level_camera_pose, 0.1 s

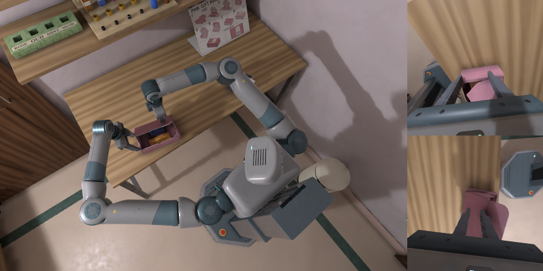R -207 1024 524, -1 100 4, 41 4 -91, 30. L -357 1125 422, 25 96 11, -39 0 92, 76. Base. Camera 1205, 1 92 38, 100 -1 0
R448756381499600504541504409030 L411781355525596511461500592076 B500500500

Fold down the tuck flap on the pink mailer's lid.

R445748388494599514540515410001 L411784355524597510461500592076
